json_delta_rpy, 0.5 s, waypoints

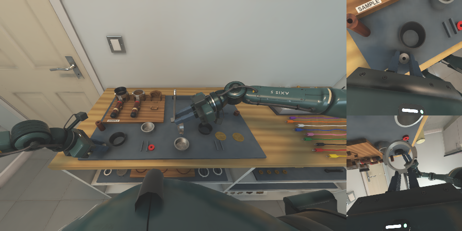R 402 -69 152, -1 90 -43, -100 -1 0, 20. L 401 240 36, 33 -36 -87, -74 -67 0, 25. Base. Camera 110 -12 457, 71 -10 -70, -14 -99 0

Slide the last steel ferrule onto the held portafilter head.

{"right": {"position": {"x": -0.1, "y": -0.1, "z": 0.4}, "grip": 0.00}, "left": {"position": {"x": -2.9, "y": -103.4, "z": 149.4}, "rotation": {"roll": 0.4, "pitch": -0.3, "yaw": -4.4}, "grip": 0.00}, "base": {"forward": 0.1, "left": 0.0, "turn_left": 0.0}}
